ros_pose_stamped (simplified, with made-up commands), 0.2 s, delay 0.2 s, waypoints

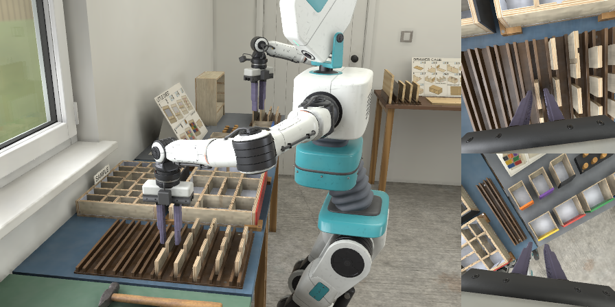R 400 -379 239, 0 0 -100, -45 -89 0, 30. L 399 432 38, 0 0 -100, -98 -20 0, 30. Base. Camera -151 1438 666, 33 -89 -32, -94 -35 0
right_pose: {position: {x: 0.4000, y: -0.3786, z: 0.2394}, orientation: {x: -0.973, y: 0.232, z: 0.001, w: 0.000}}
right_gripper: {position: 0.0304}
left_pose: {position: {x: 0.3994, y: 0.4323, z: 0.0382}, orientation: {x: -0.776, y: 0.631, z: 0.003, w: 0.000}}
left_gripper: {position: 0.0299}
base: {forward: 0.0000, left: 0.0000, turn_left: 0.000}

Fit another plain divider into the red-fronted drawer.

right_pose: {position: {x: 0.3999, y: -0.3798, z: 0.2392}, orientation: {x: -0.973, y: 0.229, z: 0.003, w: 0.000}}
left_pose: {position: {x: 0.3993, y: 0.4330, z: 0.0352}, orientation: {x: -0.778, y: 0.629, z: 0.000, w: 0.000}}
left_gripper: {position: 0.0000}
